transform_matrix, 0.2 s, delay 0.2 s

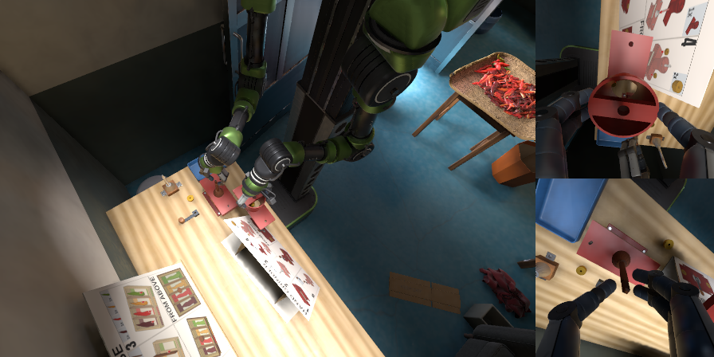R 422 0 1003, -1 9 -100, -63 77 8, 20, tips 0 -19 145, 12 18 146, -12 18 147. L 365 180 1103, 0 0 -100, 100 6 0, 73, tips 0 45 145, 12 -45 147, -12 -45 147. Base. Camera 568 428 1963, -30 -30 -91, -81 59 8
right matrix: -0.778 -0.628 -0.013 0.422 -0.627 0.774 0.092 0.000 -0.047 0.080 -0.996 1.003; gripper: 0.020; thumb: 0.000 -0.019 0.145; index: 0.012 0.018 0.146; middle: -0.012 0.018 0.147
left matrix: -0.059 0.998 0.003 0.365 0.998 0.059 0.003 0.180 0.002 0.004 -1.000 1.103; gripper: 0.073; thumb: 0.000 0.045 0.145; index: 0.012 -0.045 0.147; middle: -0.012 -0.045 0.147
base: 0.000 0.000 0.000

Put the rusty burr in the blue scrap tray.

right matrix: -0.778 -0.628 -0.012 0.421 -0.627 0.774 0.093 0.000 -0.049 0.080 -0.996 0.997; thumb: 0.000 -0.020 0.145; index: 0.012 0.018 0.147
left matrix: -0.059 0.998 0.003 0.364 0.998 0.059 0.004 0.180 0.004 0.004 -1.000 1.104; gripper: 0.059; thumb: 0.000 0.019 0.141; index: 0.012 -0.024 0.145; middle: -0.012 -0.024 0.145
